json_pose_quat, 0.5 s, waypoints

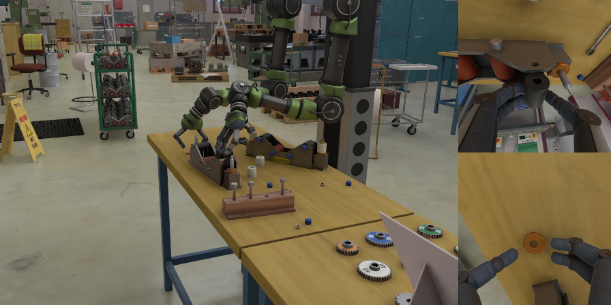R 548 -145 22, 8 -2 -100, -97 22 -8, 45, tips 0 -31 129, 12 30 130, -12 30 130. L 534 220 115, 48 19 -86, -9 98 16, 25, tips 0 22 144, 12 -20 146, -12 -20 146. Base. Camera 1073 1641 595, -35 -89 -30, -93 37 0
{"right": {"position": [0.548, -0.145, 0.022], "rotation": [0.026, -0.623, 0.781, -0.033], "gripper": 0.045, "thumb": [0.000, -0.031, 0.129], "index": [0.012, 0.030, 0.130], "middle": [-0.012, 0.030, 0.130]}, "left": {"position": [0.534, 0.220, 0.115], "rotation": [0.253, -0.022, 0.963, 0.091], "gripper": 0.025, "thumb": [0.000, 0.022, 0.144], "index": [0.012, -0.020, 0.146], "middle": [-0.012, -0.020, 0.146]}, "base": [0.000, 0.000, 0.000]}

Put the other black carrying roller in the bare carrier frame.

{"right": {"position": [0.549, -0.145, 0.005], "rotation": [0.027, -0.623, 0.781, -0.035], "thumb": [0.000, -0.032, 0.130]}, "left": {"position": [0.534, 0.220, 0.090], "rotation": [0.255, -0.022, 0.962, 0.091], "gripper": 0.011, "thumb": [0.000, 0.004, 0.137], "index": [0.012, -0.003, 0.140], "middle": [-0.012, -0.003, 0.140]}}
